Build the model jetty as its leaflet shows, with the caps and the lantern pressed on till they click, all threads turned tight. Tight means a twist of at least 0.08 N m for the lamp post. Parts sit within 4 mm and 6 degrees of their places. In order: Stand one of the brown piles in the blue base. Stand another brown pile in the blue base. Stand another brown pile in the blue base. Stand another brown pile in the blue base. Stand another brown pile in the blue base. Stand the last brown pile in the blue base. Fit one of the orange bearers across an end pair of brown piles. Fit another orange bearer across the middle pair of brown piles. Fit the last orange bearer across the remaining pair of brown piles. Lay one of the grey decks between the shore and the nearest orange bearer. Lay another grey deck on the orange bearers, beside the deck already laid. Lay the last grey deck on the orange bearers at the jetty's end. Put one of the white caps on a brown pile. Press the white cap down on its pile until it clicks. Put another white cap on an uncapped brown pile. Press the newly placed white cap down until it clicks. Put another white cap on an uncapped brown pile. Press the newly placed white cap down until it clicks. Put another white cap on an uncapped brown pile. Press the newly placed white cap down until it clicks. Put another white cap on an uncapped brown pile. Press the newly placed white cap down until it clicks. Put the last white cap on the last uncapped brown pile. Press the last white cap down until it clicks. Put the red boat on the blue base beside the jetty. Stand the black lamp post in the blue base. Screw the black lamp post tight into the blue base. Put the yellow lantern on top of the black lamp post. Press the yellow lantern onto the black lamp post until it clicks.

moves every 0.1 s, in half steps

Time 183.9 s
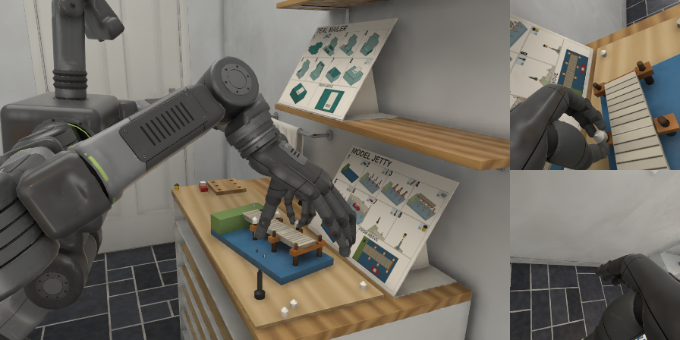C516 R517560378500600500597500477096t515488623i521606624m504606625r487607622l472604602e441539331 L529611511499600501423499564014t515469625i524440626m506440626r490457556l478458550e454542576

L500452500t500511499i500487499m500486499
L509458492t500512499i500486500m500485499r500502507l501502506
L521480483m500491500r500500504l501501503
L527498478r500499503l501502504
L527504478498500499500i500499500r500500502l501501503
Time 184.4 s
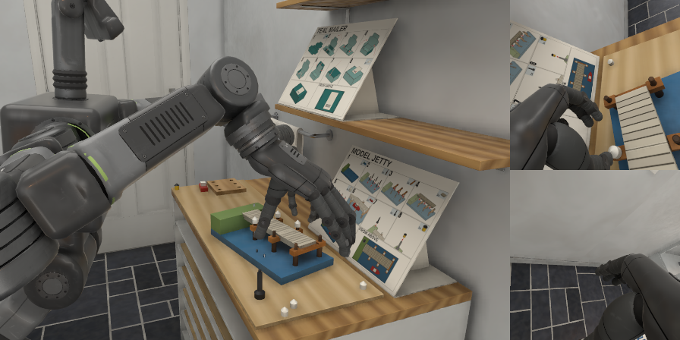C516 R517560378500600500597500477096t515488623i521606624m504606625r487607622l472604602e441539331 L533605507499600501423499564042t515481624i524425625m506425625r490458563l478461557e457540573

L517506485r500500502e516502482
L505508497e505498494
L499516502r500501501l500500501
L498526503r500501501
L496532502
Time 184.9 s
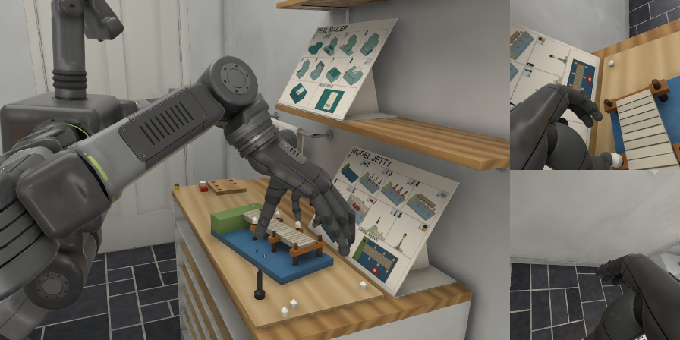C516 R517560378500600500597500477096t515488623i521606624m504606625r487607622l472604602e441539331 L535607506500600500423500563042t514481624i524425625m506425625r490459565l479461559e459541571

L496534502r500501501
L496534502
L496530505t502501501
L495518506t503501502
L495500506
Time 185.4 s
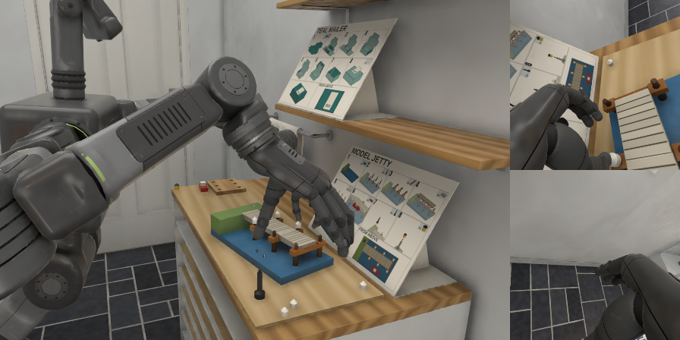C516 R517560378500600500597500476096t515488623i521606624m504606625r487607622l472604602e441539331 L535608506500600501423499563041t513481623i524425625m506425625r490460566l479461559e459541570

L496482505497500500500t504502502
L498468503
L499470502t501501500
Lt499499499
hold
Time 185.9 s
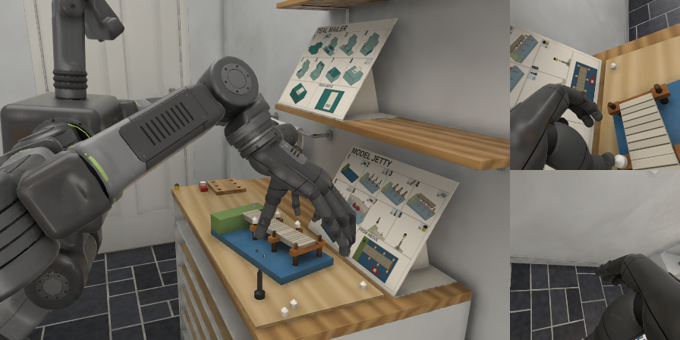C516 R517560378500600500597500477096t515488623i521606624m504606625r487607622l472604602e441539331 L535603506499600500423499564042t516482625i524425625m506425625r490460566l479461559e459540571

hold
L499498502t499500500
L500488500
L500472497
L514472475500494500500e518478476
L538492438500486500500e544484440
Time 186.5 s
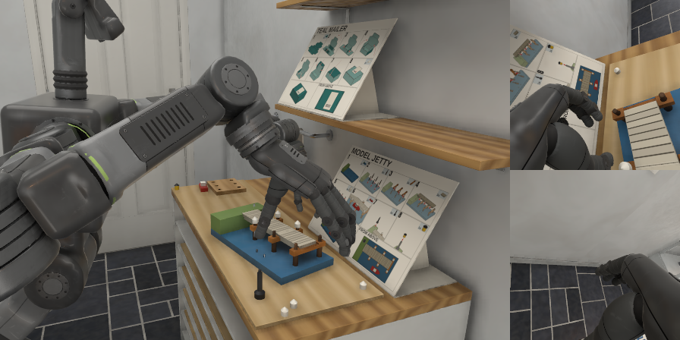C516 R517560378500600500597500477096t515488623i521606624m504606625r487607622l472604602e441539331 L537600503499600500421499561042t515482625i524425625m506425625r490460566l479461559e459538570

L559518409500480500500e561498408
L570534395500476500500
L571548393501474498500
L568558396500476497500
L565564401500478497500
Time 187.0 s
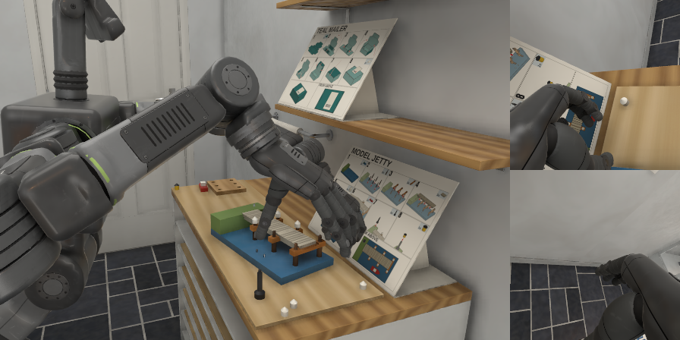C516 R517560378500600500597500477096t515488623i521606624m504606625r487607622l472604602e442539331 L554611478499600500411499545042t515482625i524425625m506425625r490460566l479461559e474542543

L561564408500478497500
L550556423500482497500e508574364
L535544446500486497500e495566389
L518532471e494546424
L509514489501496498500e495520458
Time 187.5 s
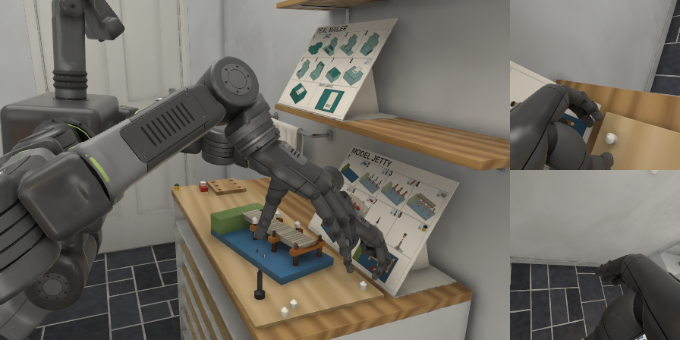C516 R517560378500600500597500477096t515488623i521606624m504606625r487607622l472604602e442539331 L564622463499600500406499535042t515482625i524425625m506425625r490460566l479461559e476557514

Le498508483
hold
hold
L496514502t500497500i500502500m500502500
L497530500498500499500t500495500i500505500m500505500
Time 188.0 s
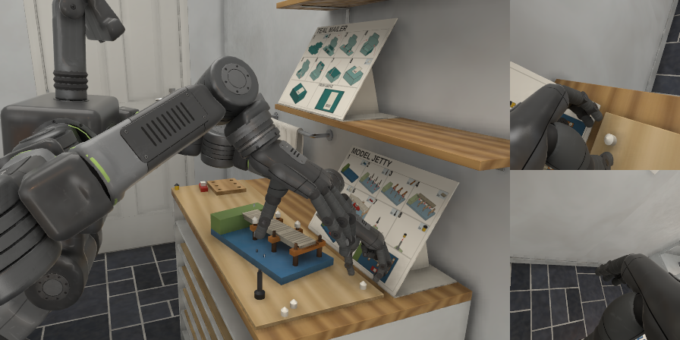C516 R517560378500600500597500477096t515488623i521606624m504606625r487607622l472604602e442539331 L564624463500600500406500534040t515481625i524426625m506426625r490460566l479461559e476558512

L496536499t500495500
L496528499t500495500i500505500m500505500
L496514502t500495500i500505500m500505500
L498506503t500495500i500505500m500505500
Lt500495500i500505500m500505500
